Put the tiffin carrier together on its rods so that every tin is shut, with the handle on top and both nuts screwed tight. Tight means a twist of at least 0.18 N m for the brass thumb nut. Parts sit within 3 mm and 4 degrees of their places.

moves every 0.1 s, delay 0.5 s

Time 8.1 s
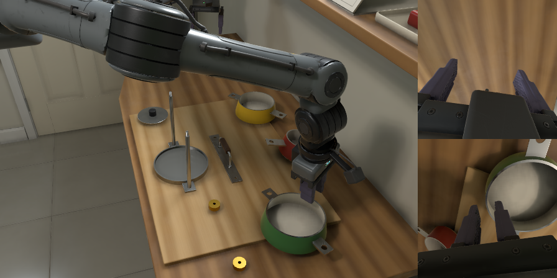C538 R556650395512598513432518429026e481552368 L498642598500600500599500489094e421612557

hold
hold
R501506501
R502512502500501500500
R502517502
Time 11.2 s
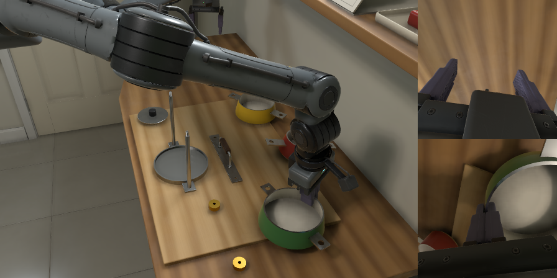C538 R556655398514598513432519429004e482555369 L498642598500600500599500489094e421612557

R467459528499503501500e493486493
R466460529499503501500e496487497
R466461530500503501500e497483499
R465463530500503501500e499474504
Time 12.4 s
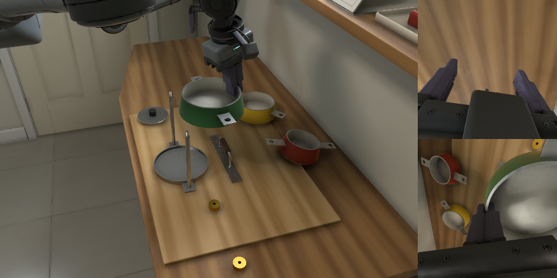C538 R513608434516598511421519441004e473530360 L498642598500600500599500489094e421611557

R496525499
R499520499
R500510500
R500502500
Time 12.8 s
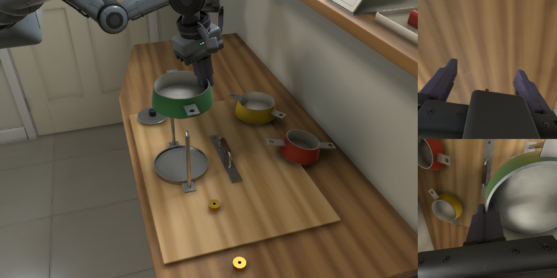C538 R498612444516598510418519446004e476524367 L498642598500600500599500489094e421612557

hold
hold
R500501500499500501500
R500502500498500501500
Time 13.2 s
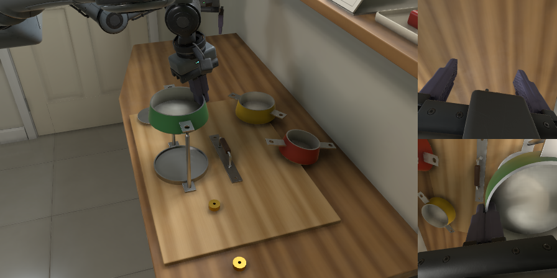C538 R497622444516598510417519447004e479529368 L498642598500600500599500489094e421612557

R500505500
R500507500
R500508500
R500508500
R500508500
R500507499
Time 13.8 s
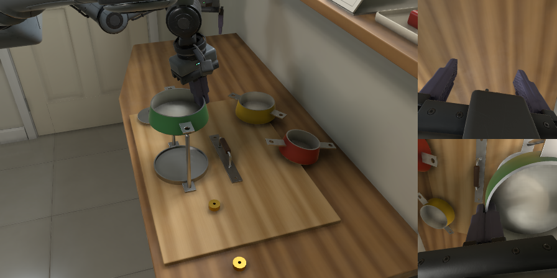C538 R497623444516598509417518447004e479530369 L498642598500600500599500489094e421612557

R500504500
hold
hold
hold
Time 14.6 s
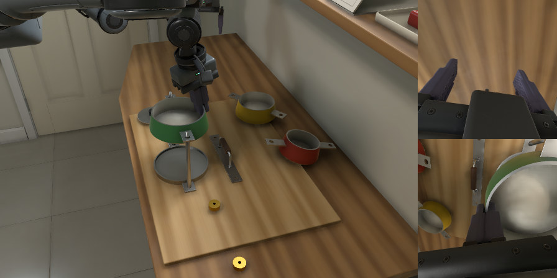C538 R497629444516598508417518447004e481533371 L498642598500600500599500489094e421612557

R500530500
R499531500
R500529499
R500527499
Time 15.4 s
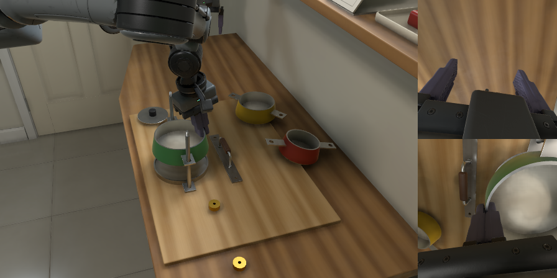C538 R497647444515598508417517446004e484542374 L498642598500600500599500489094e421612557

R501502500
hold
hold
R500501500500500500522
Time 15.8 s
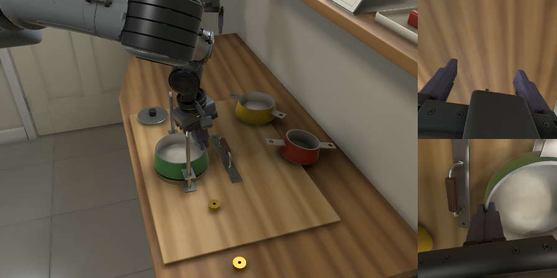C538 R497657444515598508417518446004e485549375 L498642598500600500599500489094e421612557

hold
hold
hold
hold
hold
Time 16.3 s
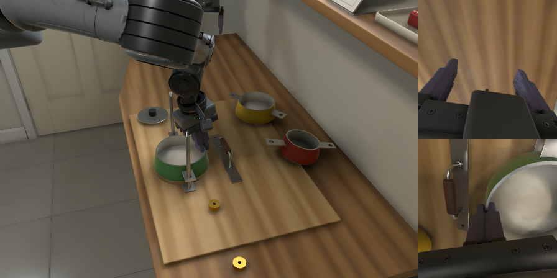C538 R497658444516598509417518447004e485551375 L498642598500600500599500489094e421612557

hold
hold
R498491500
R496480500
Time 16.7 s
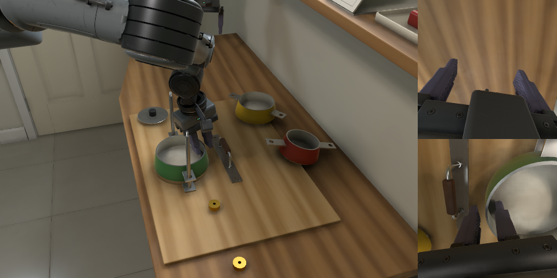C538 R497658444515598509417518447026e485551375 L498642598500600500599500489094e421612557

R496473504499499501500
R497471512498498503500
R500473528496496506500e514481531
R504480541495493508500e520483552
R514491548493492509500
R524501549492491510500
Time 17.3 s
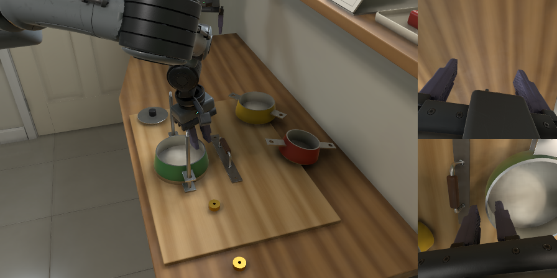C538 R496652444515598509417517446026e485549374 L498642598500600500599500489094e421612557

R531510548493489509500
R536515545494488508500
R540516536494489506500e497511571
R544513528495491504500e489507571
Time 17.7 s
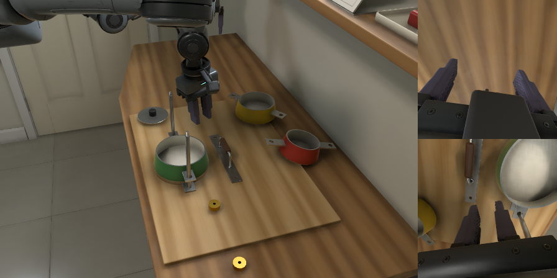C538 R497642458506600503421506439026e490541386 L498642598500600500599500490094e421611557

R543507519496495503500
R539502511497499502500
R525502505
R511500502
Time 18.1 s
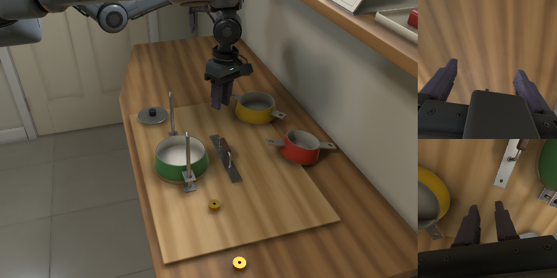C538 R511647478492599492432488427026e494544418 L498642598500600500599500489094e421611557

hold
hold
hold
hold
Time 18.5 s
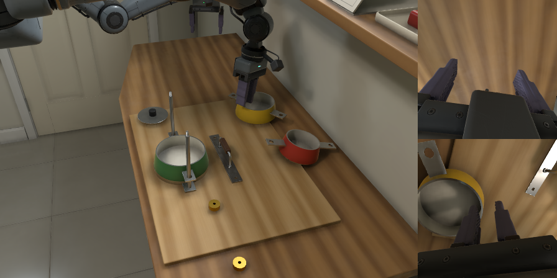C538 R527650486487598486438481424026e488550446 L498642598500600500599500489094e421612557

R499506499
R498513498
R498518498
R498518498
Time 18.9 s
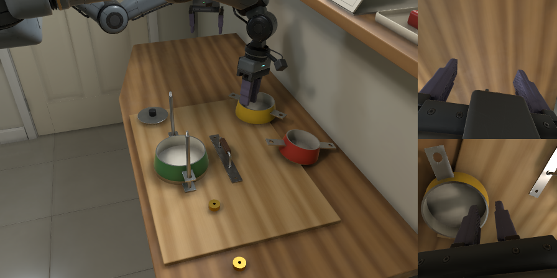C538 R529650486488598485438481424026e486551449 L498642598500600500599500489094e421612557

R498515498
R499511498
R500506499
hold
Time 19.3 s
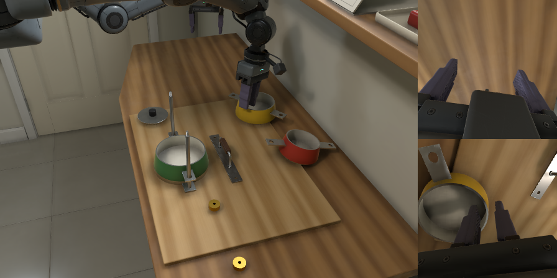C538 R528653486488598485438481424026e486553449 L498642598500600500599500489094e421612557

hold
R500500500500500500474
hold
hold
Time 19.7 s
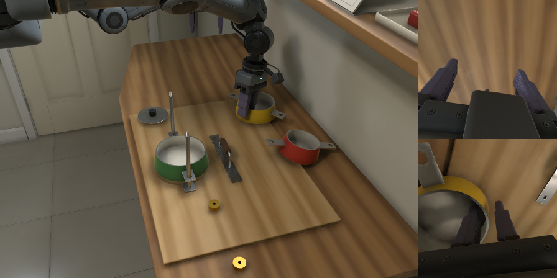C538 R528659485488598485438481424026e486557449 L498642598500600500599500489094e421612557

hold
hold
hold
hold
hold
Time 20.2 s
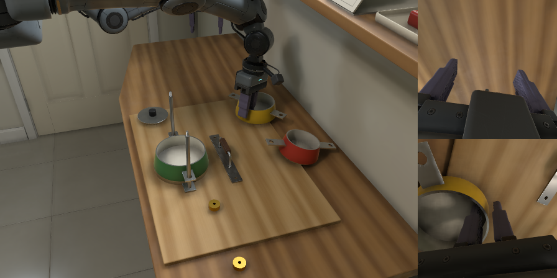C538 R528660485488598485438481424014e486558449 L498642598500600500599500489094e421612557

R499495498500497500500
R498489494500493500500
R497485486500485500500
R493484477500475500500
R489483468500465500500e513469457
R488482462500458500500e510470452
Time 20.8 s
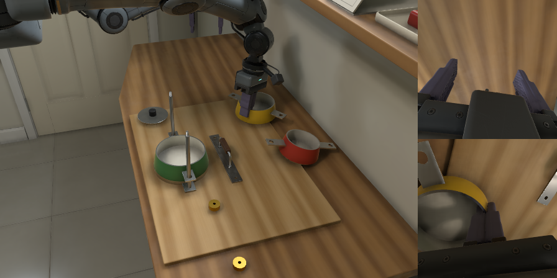C538 R527660485488598485438481424004e486558449 L498642598500600500599500489094e421612557

R488477461500455500500e506470449
R487472462500455501500e501468448
R487467463500455501500e496468446
R487465464500455501500e492472444
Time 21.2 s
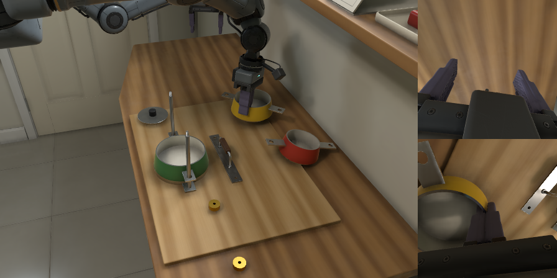C538 R525654479492598483457481412004e490549440 L498642598500600500599500489094e421612557

R487465466500455501500e487473446
R487466469500455500500e483479445
R485469474500455500500e480487444
R481471479500455501500
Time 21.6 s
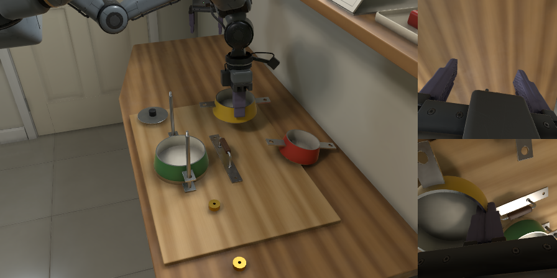C538 R520644462505598482522481404004e493535418 L498642598500600500599500489094e421612557

R474475486500456501500
R469482492500458501500
R470493497500465501500e487508473
R475504500500474501500e494513482
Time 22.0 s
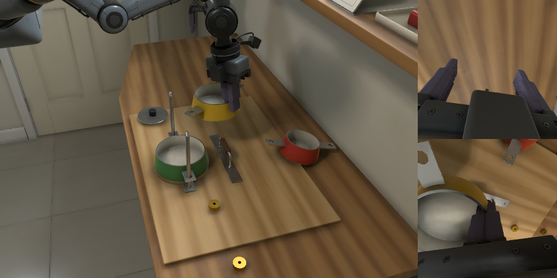C538 R515629447516598489578481441004e488523393 L498642598500600500599500489094e421612557

R485512501500485500500e500512494
R494514501500494500500
R499509500
hold
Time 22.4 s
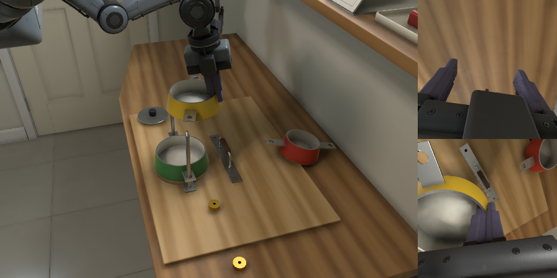C538 R504618440519598501598481503004e478520373 L498642598500600500599500489094e421612557

R500500500
hold
R500500500500500501500
R500500500
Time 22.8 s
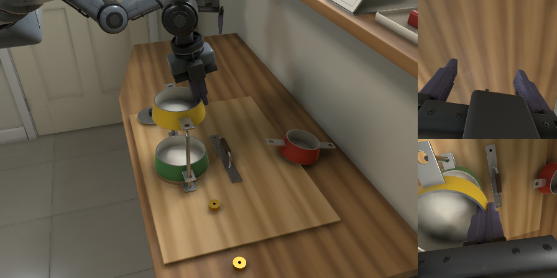C538 R496622440518598506594481529004e477525369 L498642598500600500599500489094e421612557

R500502500499500501500
R499505500
R499507500e503508500
R500508500e503513498
R500508500
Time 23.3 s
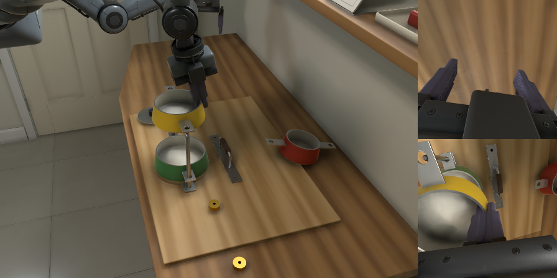C538 R497623440518598506594481529004e478525369 L498642598500600500599500489094e421612557

R500508500
R500507500
R500505500
hold
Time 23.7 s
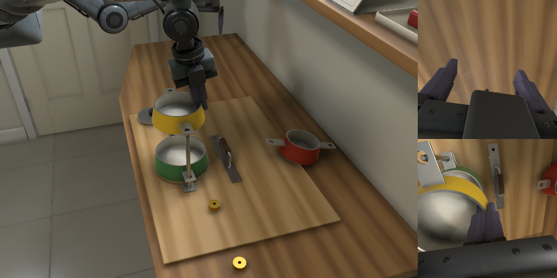C538 R496625440517598505594482529004e479527369 L498642598500600500599500489094e421612557

hold
hold
R500508500
R500519500
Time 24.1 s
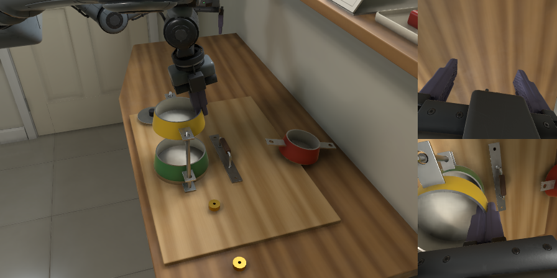C538 R496628440517598505594482529004e480530370 L498642598500600500599500489094e421612557

R499527500e506522502
R500530499e505526500
R500528499
R500522500
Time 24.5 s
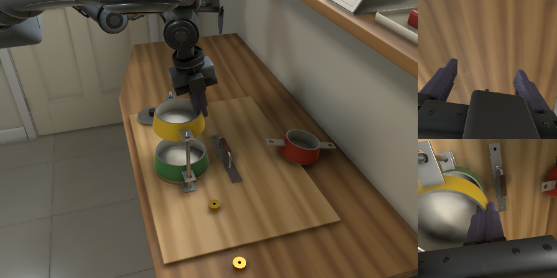C538 R496629440517598505594482529004e480531370 L498642598500600500599500489094e421612557

R500515500
R500509500
R500503500
hold
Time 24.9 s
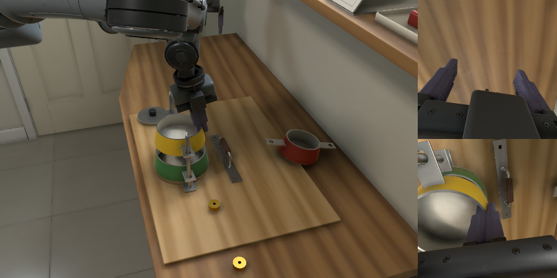C538 R496642440517598505594482529004e482539371 L498642598500600500599500489094e421612557

hold
R499501500500500500522
hold
hold
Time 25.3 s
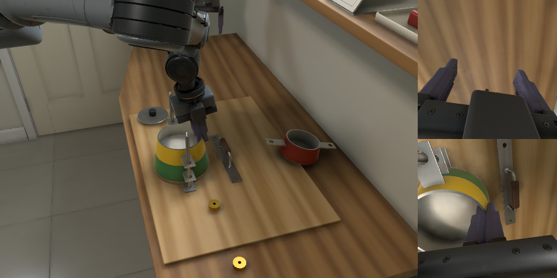C538 R497647440517598505594482529004e483543372 L498642598500600500599500489094e421612557

hold
hold
hold
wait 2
R499491499
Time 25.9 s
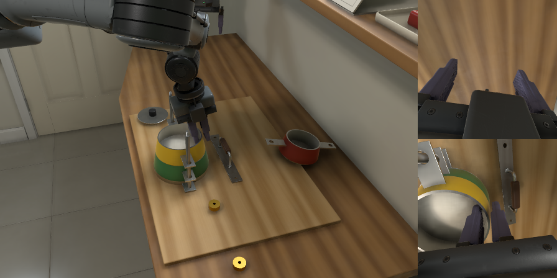C538 R496648440517598505594482529024e483543372 L498642598500600500599500489094e421612557

R498482499
R499477499500502500500
R503475499501504501500
R516481499502510501500
R531491500502518500500e502494505
R545502502503525500500e507499511
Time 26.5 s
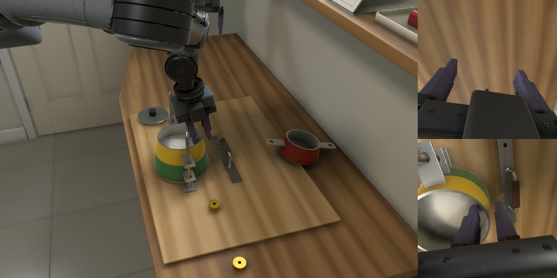C538 R496646440517598505594482529026e483543371 L498642598500600500599500489094e421612557

R555509501504529500500e510504516
R558514498505531499500
R557517495506532497500
R554520490507533495500
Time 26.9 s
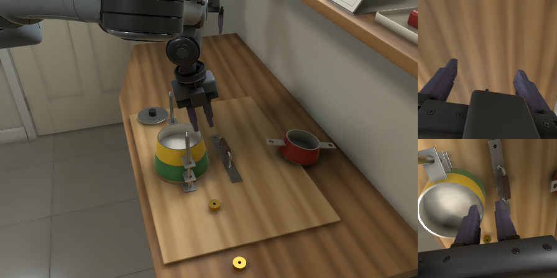C538 R499637439517598506596482521026e481538369 L498642598500600500599500489094e421612557

R553520486507534494500
R554515490505535495500
R554509497503535496500
R550503505501534497500
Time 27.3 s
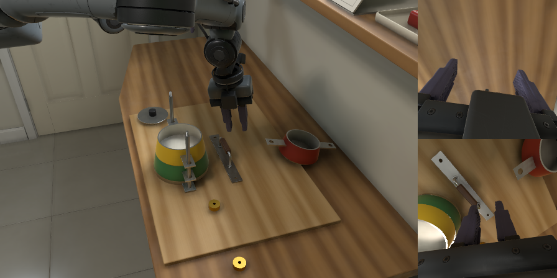C538 R521640440519598504596482478026e485540375 L498642598500600500599500489094e421612557

R541502508500533498500
R523504509500528499500
R506507508499521500500
R499506504499511500500
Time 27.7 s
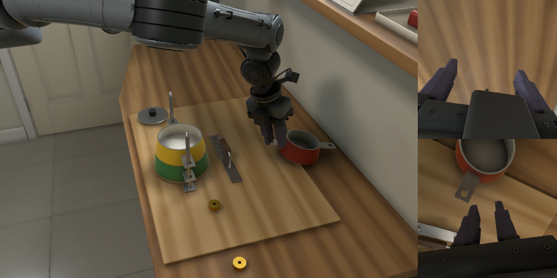C538 R545648435526596501571481432026e488547381 L498642598500600500599500489094e421612557

hold
R501500499500501499500
hold
hold
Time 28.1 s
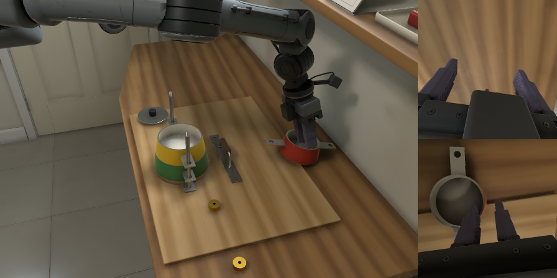C538 R563649438526596489530481407026e494553401 L498642598500600500599500489094e421612557

R501506499
R503512498
R503516498
R504517498499499500500
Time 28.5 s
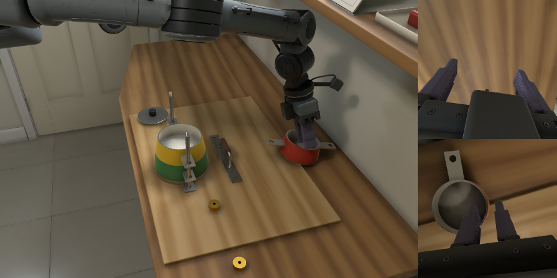C538 R562650439525596486520480404026e494555405 L498642598500600500599500489094e421612557

R504516497
R503511498500500500500
R502505499
hold
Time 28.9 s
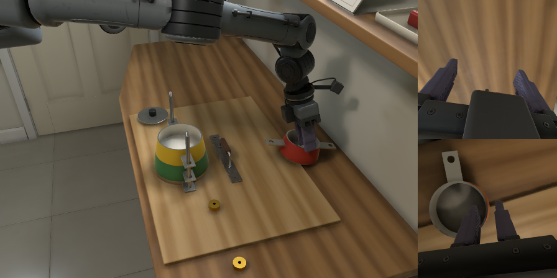C538 R563653439525596486520480404026e494557406 L498642598500600500599500489094e421612557

R500500500
R500500500500500500474
R500500500
hold
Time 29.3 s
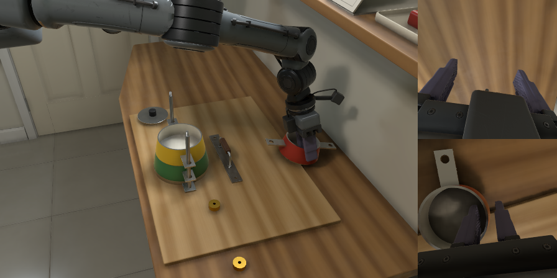C538 R565660438525596485521480404026e494561409 L498642598500600500599500489094e421612557

hold
hold
hold
hold
hold
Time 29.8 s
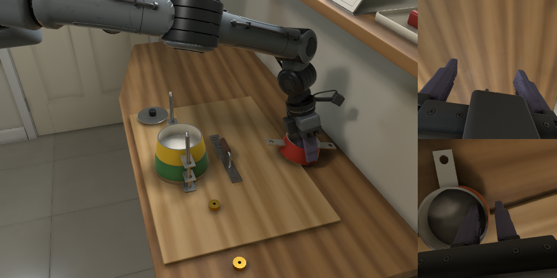C538 R565660438525596485521480404026e494561410 L498642598500600500599500489094e421612557

R498494500500499500500
R494487500500497500500
R486481500501492499500e499478472
R475477501501485498500e495475457
R463473501502478498500e488484442
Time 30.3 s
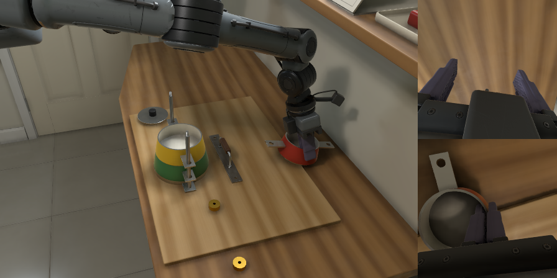C538 R565660438525596485521480404007e494561410 L498642598500600500599500489094e421612557

R456470502502473497500e483485439
R454468502502469497500
R455465503503467498500
R455464503504467499500
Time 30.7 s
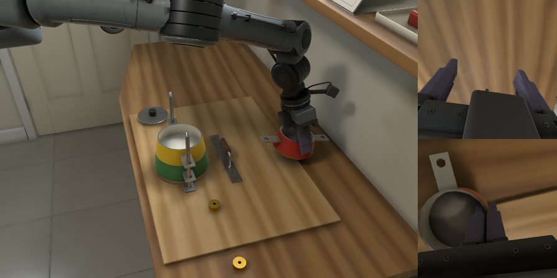C538 R560654438528595488529480407007e494556403 L498642598500600500599500490094e421612557

R454464503504467499500
R453464503504467499500
R452465504504467499500
R452470503504467500500
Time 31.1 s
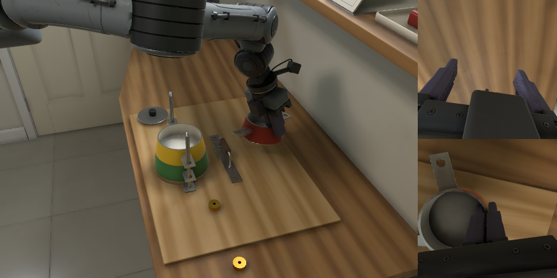C538 R541640439534594504565479427007e487548378 L498642598500600500599500489094e421612557

R452477502504468500500
R456491502504471501500
R462505502503476501500
R474514501502483501500
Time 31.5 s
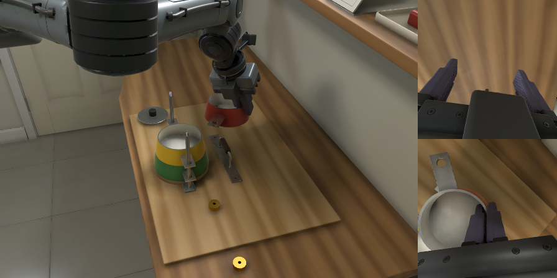C538 R520624440529592526592480466007e474544358 L498642598500600500599500489094e421611557

R484516500501490501500
R493510500501495501500
hold
hold
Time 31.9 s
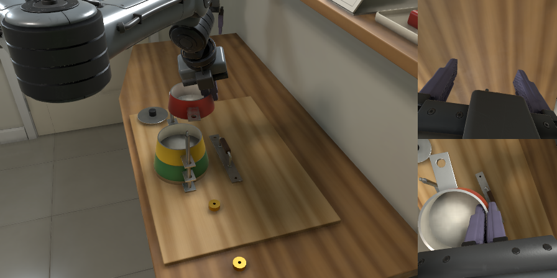C538 R500617440515590541598480509007e461545346 L498642598500600500599500489094e421611557

hold
R500501500
R500502500500500501500
R500505500
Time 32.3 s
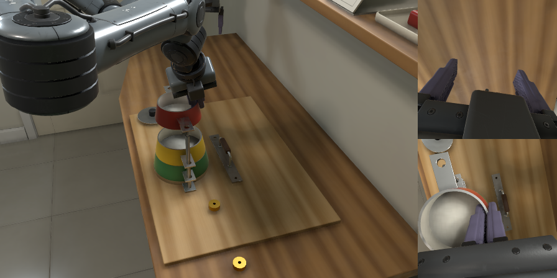C538 R494622440508590544596481522007e458547344 L498642598500600500599500489094e421611557

R500507500
R500508499
R500508499
R500508500
R500508500
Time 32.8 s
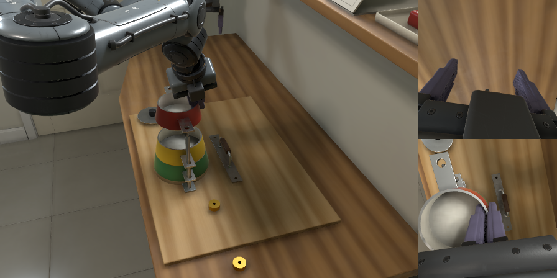C538 R494623440508590544596481522007e458547344 L498642598500600500599500489094e421611557

hold
R500501500
hold
hold
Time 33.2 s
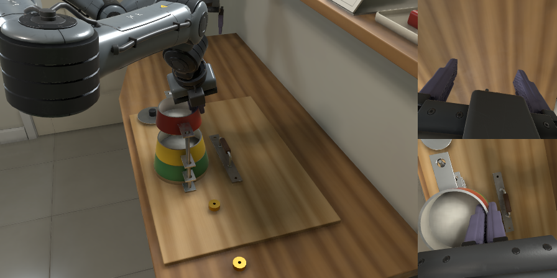C538 R494626440507590544596482522007e459548344 L498642598500600500599500489094e421611557

R500506500e501498500
R500513500e503500502
R500515500e503502502
R500515500e503503502
